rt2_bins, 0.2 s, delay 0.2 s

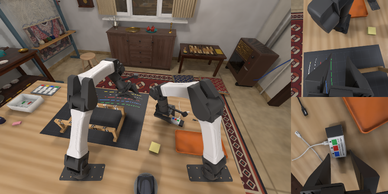R 354 -169 877, 0 -23 -97, -88 47 -12, 58. L 425 57 1011, -20 -56 -80, -90 43 -7, 44. Camera -79 1 1508, 71 0 -71, 1 -100 0

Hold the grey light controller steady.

0 128 128 128 128 128 128 153 130 127 128 127 126 128 156
